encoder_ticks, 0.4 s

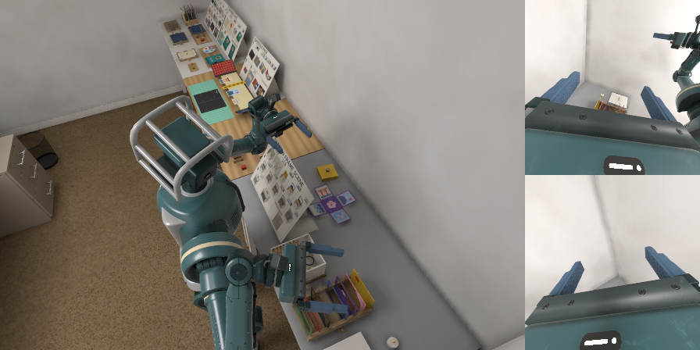R joints 10 83 61 139 -113 96 45, 325 -411 649, 95 -30 -13, -30 -95 1, 110. L joints 53 30 -3 134 -92 76 10, 367 89 577, 39 -91 -11, -92 -39 -1, 110. Torso joints 492. Base. Camera 155 -650 1297, 9 65 -75, 98 -20 -6
2158,2992,2744,3625,763,3137,2556,110,2647,2393,2014,3573,996,2918,2160,110,492,0,0,2048

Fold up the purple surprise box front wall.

2158,2998,2743,3626,765,3137,2562,110,2643,2395,2020,3573,1000,2918,2157,110,492,5,-37,2027
